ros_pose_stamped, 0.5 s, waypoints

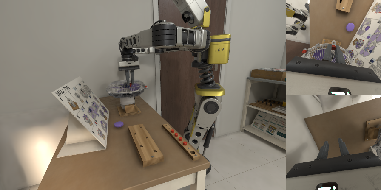R 599 -87 197, -1 0 -100, -56 83 0, 32. L 412 306 223, -1 0 -100, 82 57 0, 13. Base. Camera 101 1026 371, 30 -91 -28, -95 -30 -6
right_pose: {position: {x: 0.5989, y: -0.0866, z: 0.1968}, orientation: {x: 0.295, y: -0.956, z: -0.001, w: 0.003}}
right_gripper: {position: 0.0322}
left_pose: {position: {x: 0.4116, y: 0.3062, z: 0.2234}, orientation: {x: -0.466, y: -0.885, z: 0.001, w: 0.002}}
left_gripper: {position: 0.0134}
base: {forward: 0.0000, left: 0.0000, turn_left: 0.000}

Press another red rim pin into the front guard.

right_pose: {position: {x: 0.5987, y: -0.0864, z: 0.1969}, orientation: {x: 0.295, y: -0.956, z: -0.001, w: 0.003}}
left_pose: {position: {x: 0.4173, y: 0.3041, z: 0.2077}, orientation: {x: -0.466, y: -0.885, z: 0.000, w: 0.001}}
left_gripper: {position: 0.0004}
base: {forward: 0.0001, left: -0.0001, turn_left: 0.000}
